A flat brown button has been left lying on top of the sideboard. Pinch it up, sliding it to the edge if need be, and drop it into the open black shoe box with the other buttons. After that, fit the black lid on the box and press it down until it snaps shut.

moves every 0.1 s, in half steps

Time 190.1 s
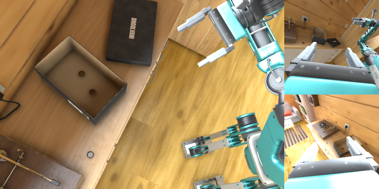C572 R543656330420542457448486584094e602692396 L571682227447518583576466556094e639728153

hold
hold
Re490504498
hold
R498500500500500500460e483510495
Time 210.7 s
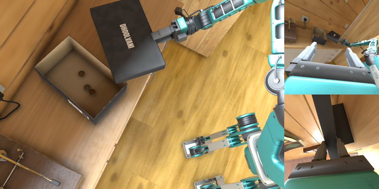C572 R528736378409518462518598506035e625667397 L571682227447518583576466556094e639728153

R413498455500470498500
R411500455500470498500
R413500455498470498500
R416500458498472498500
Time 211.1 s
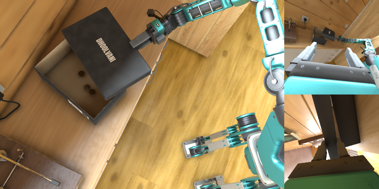C572 R509736368421520442518598510035e613679398 L571682227447518583576466556094e639728153

R420500458498474500500
R422502461498474500500
R422504463500474498500
R431510467500480498500
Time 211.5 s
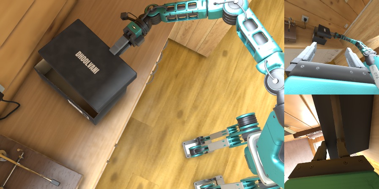C572 R491736359435520427516598512035e599700394 L571682227447518583576466556094e639728153

R444516473500486498500
R461516480500490498500
R476514487500494498500
R489508494
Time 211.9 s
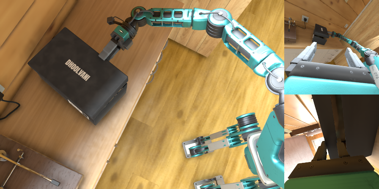C572 R484740355440521423517598513035e587710386 L571682227447518583576466556094e639728153

hold
hold
R500510502
R502518502502502502500
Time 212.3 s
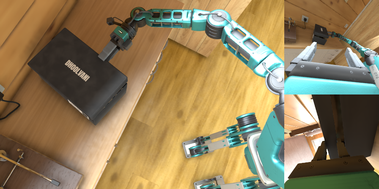C572 R484741355440521423517598514035e587711385 L571682227447518583576466556094e639728153

R502520500
R504516501
R506510499
R508504500
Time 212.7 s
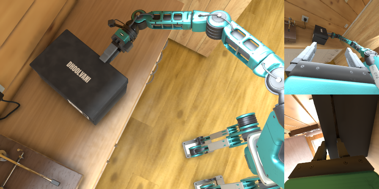C572 R485744355439521424516598514035e588712385 L571682227447518583576466556094e639728153

R508506501500500502500
R504512501497500504500
R502516500497500504500
R502518500499500506500
